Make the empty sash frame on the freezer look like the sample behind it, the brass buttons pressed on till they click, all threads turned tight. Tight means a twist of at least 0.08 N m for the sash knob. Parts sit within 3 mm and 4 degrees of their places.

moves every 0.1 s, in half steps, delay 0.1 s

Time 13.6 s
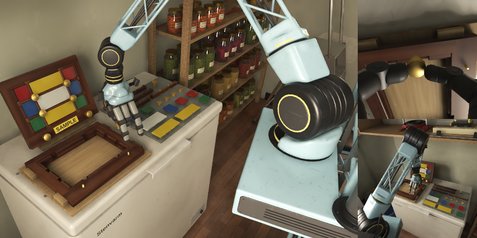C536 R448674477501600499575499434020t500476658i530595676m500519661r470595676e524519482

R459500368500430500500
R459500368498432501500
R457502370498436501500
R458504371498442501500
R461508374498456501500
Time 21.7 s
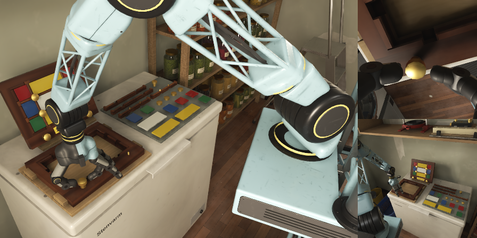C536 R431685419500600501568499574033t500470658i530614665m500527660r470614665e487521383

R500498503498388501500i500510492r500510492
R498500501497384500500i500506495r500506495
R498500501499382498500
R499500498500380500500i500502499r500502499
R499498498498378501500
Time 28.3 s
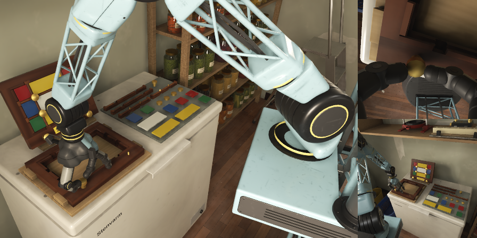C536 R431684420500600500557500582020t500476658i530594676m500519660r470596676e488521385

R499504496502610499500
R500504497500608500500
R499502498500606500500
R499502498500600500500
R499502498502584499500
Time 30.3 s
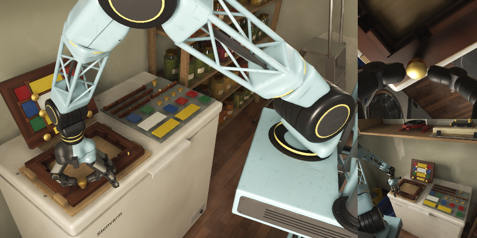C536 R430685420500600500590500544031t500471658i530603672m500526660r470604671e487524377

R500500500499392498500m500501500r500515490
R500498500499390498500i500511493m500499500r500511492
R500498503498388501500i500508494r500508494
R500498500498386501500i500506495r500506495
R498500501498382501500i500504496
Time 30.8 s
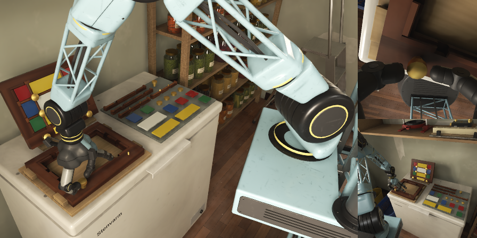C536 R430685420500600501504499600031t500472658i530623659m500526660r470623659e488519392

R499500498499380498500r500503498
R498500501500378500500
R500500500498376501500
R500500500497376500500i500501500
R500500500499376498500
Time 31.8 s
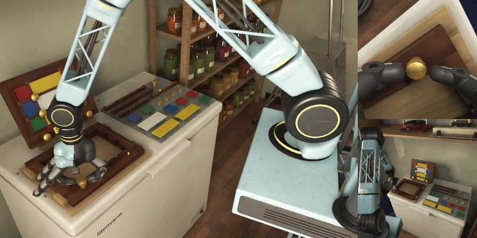C536 R430685419500600500416500446031t500472658i530625657m500526660r470625657e490517424

R500500500500378500500
R502500499497382500500
R502500499497384500500
R500500500498386501500
R501500502500388500500
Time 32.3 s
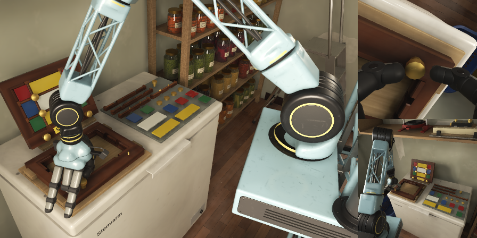C536 R430685419500600500504500400031t500472658i530625657m500526660r470625657e492520440

R503500500500392500500
R501500502500394500500
R501500502498396501500
R501500502498396501500
R501500502500398500500
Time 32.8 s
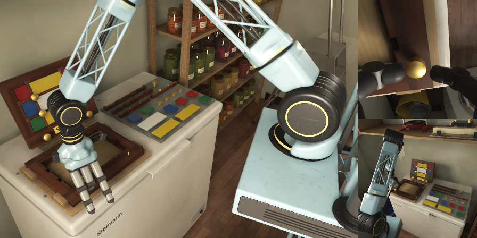C536 R431685419500600500582500443031t500472658i530625657m500526660r470625657e494526455

R500500500500400500500
R500500500500410500500
R501502502498424501500
R501500502498446501500
R500500500500474500500
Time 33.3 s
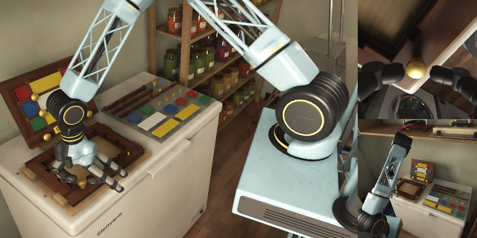C536 R431685420500600500600500503031t500472658i530625657m500526660r470625657e496532465

hold
hold
hold
R502498499500502500500t500502500m500499500
R502496499498504501500t500505500m500495500
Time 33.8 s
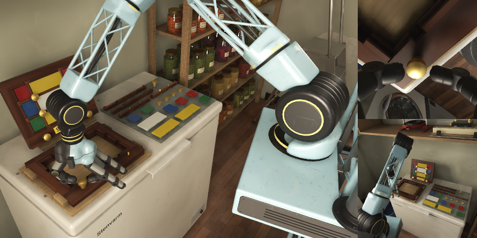C536 R431685420500600500600500506031t500472658i530625657m500526660r470625657e496532465

R502496499498506501500
R500498500500508500500t500504500m500495500
R500500500500516500500t500503500m500495500
R502502499500526500500t500498500
R502500499500548500500t500499499m500500501
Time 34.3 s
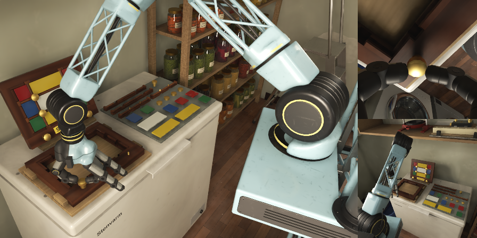C536 R431685419500600500600500494021t500476658i530625657m500520660r470625657e496530463

R502502499500568500500t500502498i500498501m500496498r500499501
R499500498500586500500i500496503r500497503
R500500500502596499500t500504499i500496504m500495498r500495504
R500500500500600497500i500494505
R500500500499604498500i500493506r500496503
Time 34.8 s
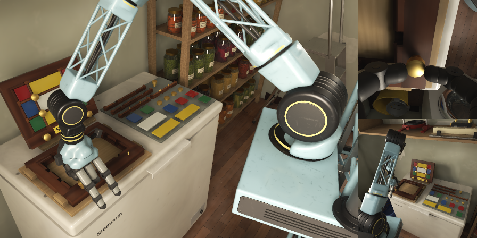C536 R431685419500600500570500429020t500475658i530620661m500518659r470620661e494524452

R502500499500606500500t500505498m500495498r500493505
R502502499502608499500i500495504m500494498r500492506
R502502499502608499500t500506498m500493497r500492506
R503502500500612500500t500507497i500497502m500492497r500493505
R503502500500614500500t500508497m500491496r500494504
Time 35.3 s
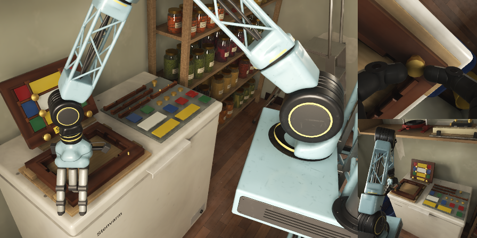C536 R430684419499600500472500404020t500475658i530612667m500518660r470609669e492519438

R503502498502618499500i500497502m500490496
R503502498502620499500t500508496i500496503m500489495r500496502
R503502498500620500500t500509496i500495503r500496502
R503502498500620500500m500488494r500495502
R503502498499622498500t500510495i500497502m500487494r500494503
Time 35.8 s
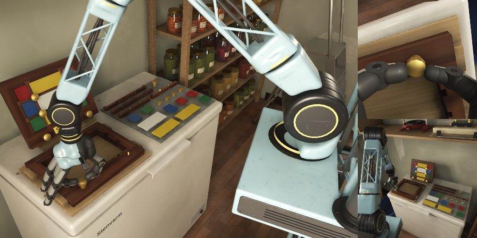C536 R430684420500600500403500476020t500476658i530606671m500519660r470602673e490517423

R503502498502622499500i500495503r500493503
R502502496502622499500
R502502496502620499500
R502502496500620500500i500498501r500498501
R502502496500620500500
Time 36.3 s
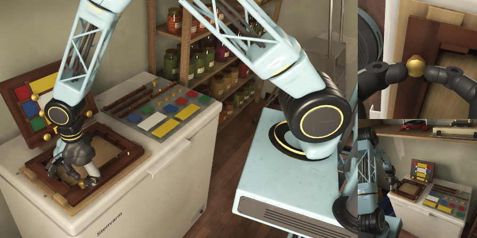C536 R430684420500600500432500573020t500476658i530602674m500519660r470596675e489516408

R502502496502622499500i500498501r500498501
R502502496502620499500
R502502496502618499500
R500502497500616500500i500498501
R500502497500616500500
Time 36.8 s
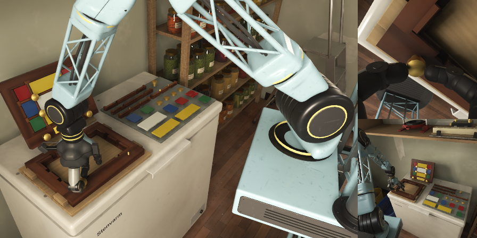C536 R431684420500600500520500598020t500476658i530600674m500519660r470595676e488519392

R500504497500616500500
R500504497500614500500
R500502497499612498500
R499502498500608497500
R499502498502606499500
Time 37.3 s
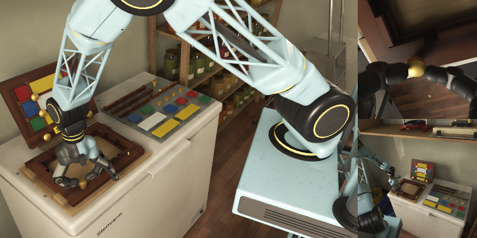C536 R431684419500600500596500529020t500476658i530599675m500519660r470595676e487524377

R499502498502600499500
R500502500500584500500
R500502500500560500500
R501502502500530500500
R501502502500510500500
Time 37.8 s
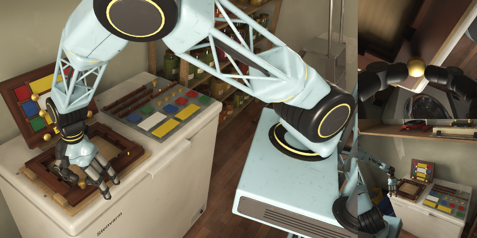C536 R431684419500600500597500475020t500476658i530599675m500519660r470595676e487529367

hold
hold
R501504502502496499500t500506497m500492497
R501506502502494499500t500501500m500498500
R501506502500492500500t500499500m500501500
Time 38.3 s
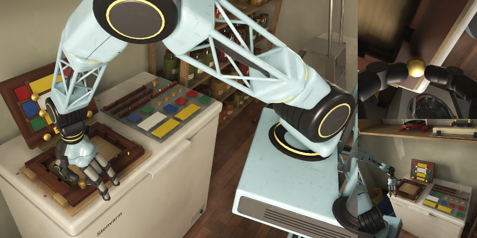C536 R431684419500600500597500476020t500476658i530599675m500519660r470595676e487529367

R501506502500486500500
R501506502500470500500t500498500m500502500
R501504502500450500500
R501502502500426500500t500495500m500505500
R501500502500406500500t500494500i500512493m500507500r500513493
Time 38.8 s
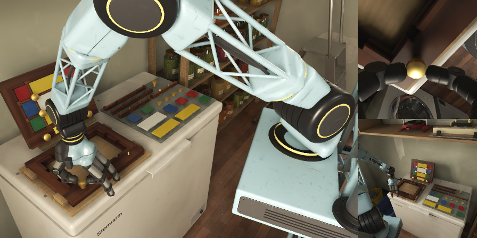C536 R431685420500600501600500509025t500474658i530599675m500522660r470595676e487526372

R500500500499396498500i500515490r500520489
R500500500497394500500t500499500i500515490m500502500
R498500501498392501500t500501500i500514490r500514490
R498498501498390501500t500502500i500511491r500512491
R500498500500388500500i500508494
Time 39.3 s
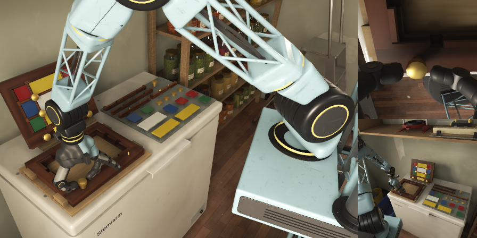C536 R431685420500600500543500590032t500471658i530621660m500527660r470621660e487521387

R498498501500384500500r500506495
R498500501498382501500i500504496
R498500501497380500500i500502498
R500500500497378500500
R499498498500376500500
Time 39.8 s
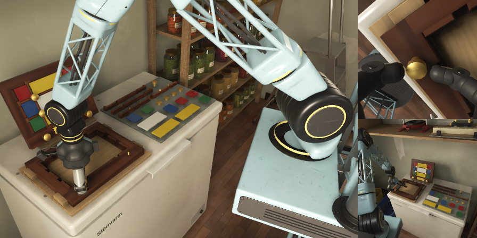C536 R430685420500600500452500588032t500471658i530625657m500527660r470624657e488517403

R500500500498376501500
R499500498498378501500
R500500500500378500500
R502500499500376500500
R502500499499376498500
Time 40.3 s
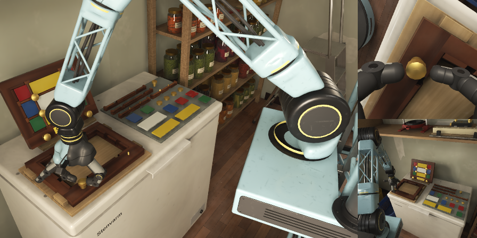C536 R430685419500600500401500486032t500471658i530625657m500527660r470625657e490517418

R500500500497376500500
R500500500498378501500
R503500498498380501500
R502500499500382500500
R500500500500384500500
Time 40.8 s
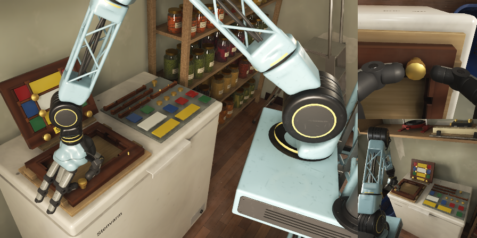C536 R430685419500600500455500411032t500471658i530625657m500527660r470625657e491519434

R500500500500386500500
R503500500500388500500
R503500500498392501500
R503500500497394500500
R503500500499396498500
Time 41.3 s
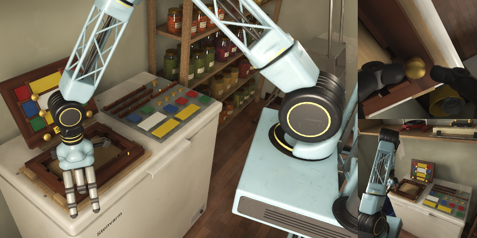C536 R431685419500600500557500418032t500471658i530625657m500527660r470625657e493524449

R500500503500396500500
R500500500498398501500
R501500502498400501500
R501500502500410500500
R500500500500424500500
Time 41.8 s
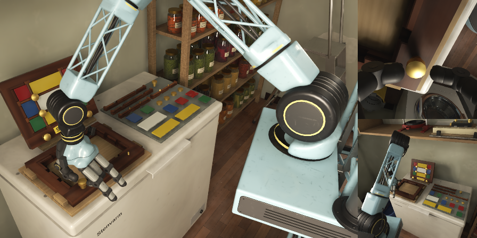C536 R431685420500600500598500482032t500471658i530625657m500527660r470625657e495530462

R499500498500446500500
R500500500498474501500
hold
hold
R500500500
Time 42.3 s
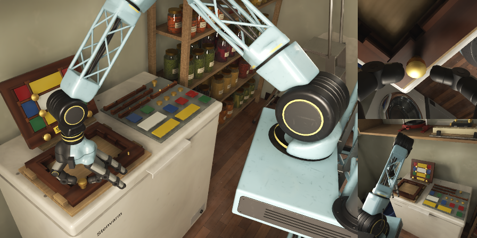C536 R431685419500600500600500506032t500471658i530625657m500527660r470625657e496532465

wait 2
R500498500500502500500t500503500m500497500
R500498500501504502500t500505500m500495500
R500498500501506502500m500495500
R500500500500508500500t500504500m500495500
R501500502500514497500t500503500m500495500
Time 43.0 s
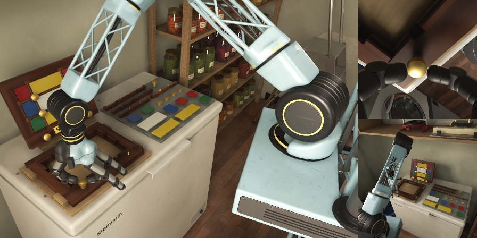C536 R431685419500600500600500501022t500476658i530625657m500521660r470625657e496531464

R501500502502526499500t500498500m500495500
R500500500500548500500t500500498i500499501m500497498r500499501
R500502500500568500500t500502498i500496504m500496497r500496504
R500502500500586500500t500504499i500494505m500495498r500494505
R499500498500596500500t500504499m500496499r500494505
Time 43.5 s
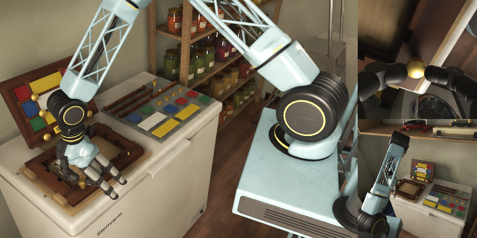C536 R431685419500600500590500457021t500476657i530622660m500519659r470622660e495527458

R499500498500602500500r500497502
R499502498499604498500i500496503m500495499r500497503
R499502498502606499500t500504498i500496503m500494498r500496503
R499502498502608499500i500495504
R499502498502610499500t500505498i500496503m500493497r500499500
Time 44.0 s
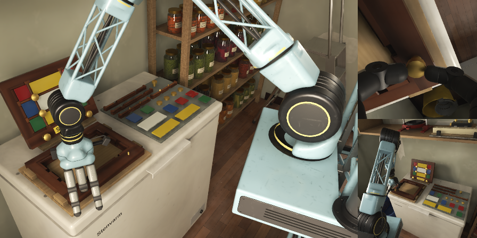C536 R430685419500600500511500401020t500475658i530614665m500519660r470611668e492521444

R500502500500614500500t500506498i500496503m500492497r500504497
R500502500500616500500
R500502500500616500500t500507497i500497502m500491496r500504497
R500502500500616500500
R500502500500616500500i500497502m500489495r500501499
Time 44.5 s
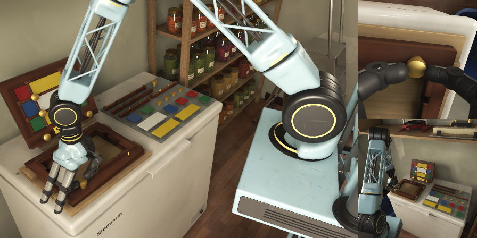C536 R430685419500600500421500438020t500476658i530610668m500519660r470613667e491518429

R500502500502616499500t500508496i500496502r500501499
R500502500500616497500i500496502m500488494r500501499
R502502499500616500500t500509496i500496502m500487494
R502502499500616500500i500496503m500486493r500502499
R502502499500614500500t500510495i500495503
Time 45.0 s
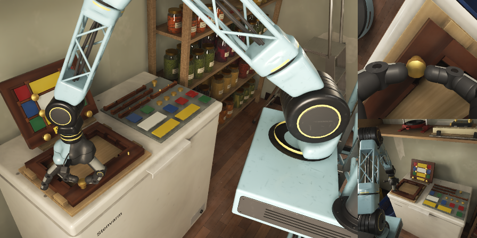C536 R430685420500600499406500535020t500476658i530604672m500519660r470610669e489517415

R502502499502614499500i500495503m500485492r500501499
R502502499502616499500
R502502499502616499500t500511494i500497501m500483491r500498501
R502502499500616500500i500497501m500482491r500495503
R502502499502616499500t500512494i500496502r500494504
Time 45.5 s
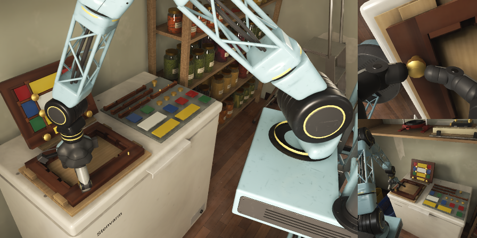C536 R430685420500600499471500596020t500476658i530599674m500519660r470609669e488517400

R502502499502616499500r500494504
R500502497502616499500
R500502497500610500500
R500502497502598499500i500498500r500500499
R500502497502584499500
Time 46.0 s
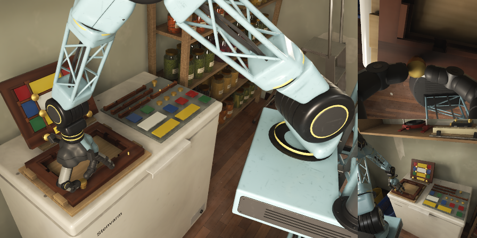C536 R431685420500600500563500578020t500476658i530595676m500519660r470602673e487521385

R500502497502570499500i500499500m500482490r500499500
R502502499500558500500r500495502
R502502499500548500500r500494503
R500502500500544500500
R502502499500542500500r500496502
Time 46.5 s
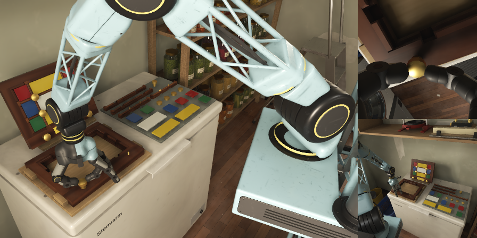C536 R431685420499600500593500537020t500477658i530595676m500520660r470598675e487524377

R502502499500542500500
R500502497502542499500
R500502497502542499500
R500502500500542500500
R500504500500542500500
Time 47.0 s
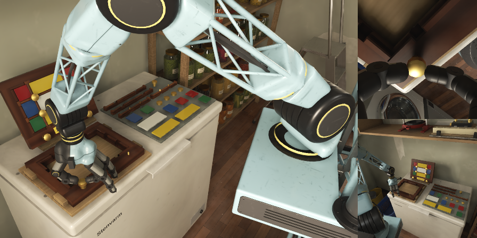C536 R431685419500600500600500497020t500476658i530595676m500519660r470595676e487527370

R501504502500544500500
R500502500500536500500
R501502502500520500500
hold
hold
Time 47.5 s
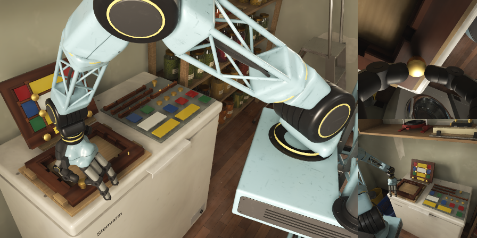C536 R431685419499600501597501478020t500476658i530595676m500519660r470595676e487528367

Rt500509495m500485492
Rt500503498m500494497
R501500502t500499500m500500501
R501494504m500501500
R504482515t500499500
R508470531500498500500t500498500m500502500
R516464565500488500500t500497500i500510495m500504500r500510495
R525468596499476498500t500496500i500517491m500506500r500517491
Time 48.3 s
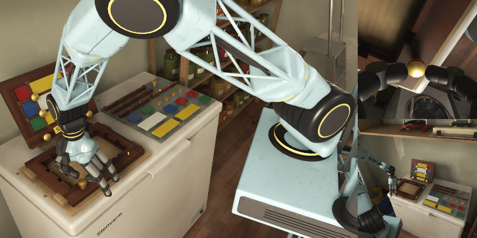C536 R432680425500600501598501481024t500475658i530596675m500521660r470597675e488525371

R530474623499458498500i500517491r500522486
R533480630500440500500i500516490
R533484630500426500500i500514490r500512490
R534488625500422500500i500510492r500508493
R530492623500422500500i500506495
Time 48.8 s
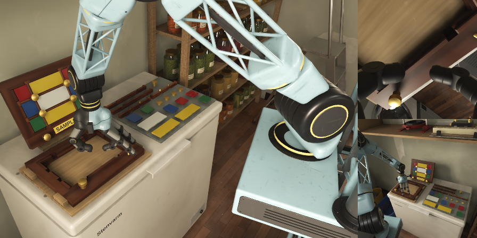C536 R440675457500600500595500532031t500472658i530621660m500526660r470621659e488518399

R529494618500422500500i500503497r500503498
R531494617500422500500
R531496617500424500500i500501499
R531496617500424500500i500504497
R531498617500424500500
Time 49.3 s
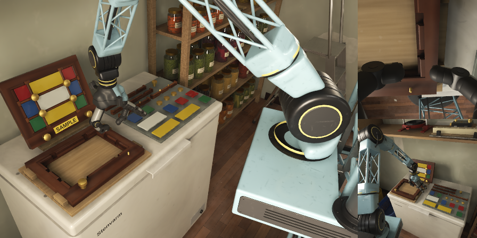C536 R447674484500600500559500581032t500471658i530622660m500526660r470625657e492516427

R529498618500424500500i500502498
R530498620500422500500
R531500622498420501500
R533500623500420503500
R533502628501418502500
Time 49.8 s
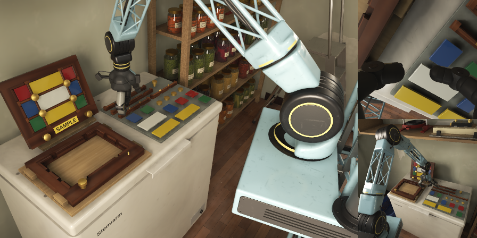C536 R454673514500600500494500600032t500471658i530625656m500526660r470624657e501519455

R533502630501416502500e543528600
R533504633500414500500
R535506636501412502500
R535506636501412502500
R537506635500412503500
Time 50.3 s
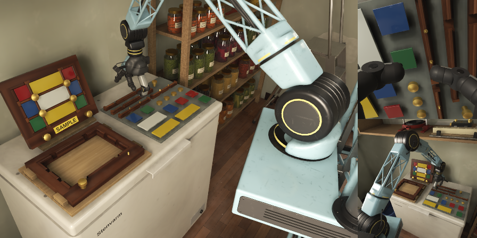C536 R464675551500600500422500563032t500471658i530625657m500526660r470624657e513528481

R534510635500412503500
R534514635501416502500
R534516635501424502500
R532520629501438502500
R531528622501458502500
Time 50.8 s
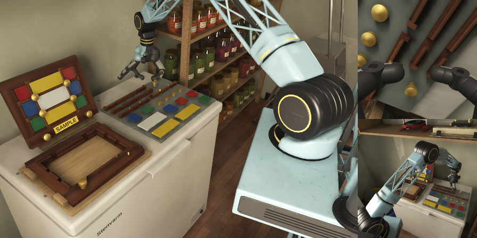C536 R472678584500600499400500498032t500471658i530625657m500526660r470624657e526547504

R525534596501476502500
R515536564503490500500
R507528532
R501514512503500500500
hold
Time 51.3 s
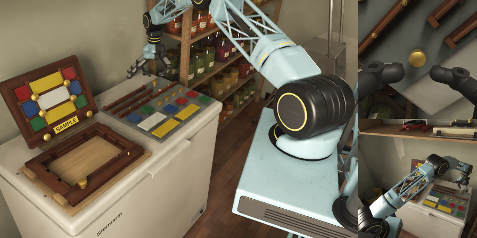C536 R476685600500600499401500487032t500471658i530625657m500526660r470624657e529562512

R499498498501500502500
hold
R499502498
R499512498
R498522497
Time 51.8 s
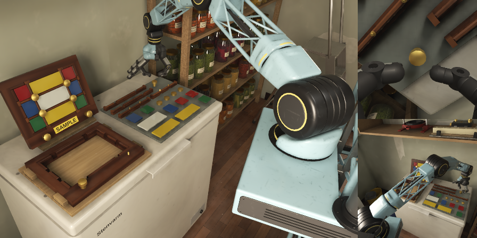C536 R476686600499600500401499487032t500471658i530625657m500526660r470624657e529562512

R498530497
R499530498502498499500
R500524500
R499518498
hold
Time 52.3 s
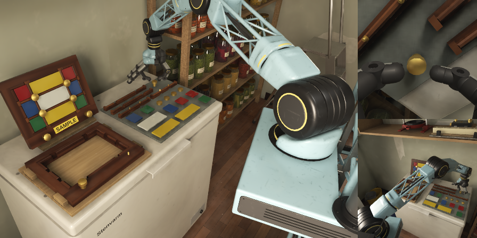C536 R476692599500600500401500486032t500471658i530625657m500526660r470624657e528566513

hold
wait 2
Rt500501500m500499500
R500500500t500504500m500496500
R500500500500500503500t500505500m500495500
Rm500495500
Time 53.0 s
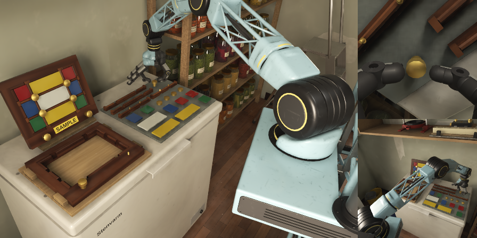C536 R475692599500600500401500486028t500473658i530625657m500524660r470624657e528566513

R503500500t500504500m500495500
Rm500495500
Rt500498500m500499500
R500500500500500503500t500501498i500497502m500495497r500499501
Ri500494505r500497503
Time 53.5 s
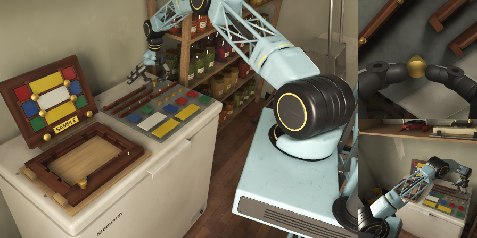C536 R476692599498600500401498486021t500476658i530625657m500520661r470624657e529566513

R500496500t500504498i500493506m500494497r500496504
R499492498m500495498r500496504
R499488498i500493505m500494498r500496503
R500484497t500505498i500494505m500493497r500496503
R500472490i500493505m500492497r500496503
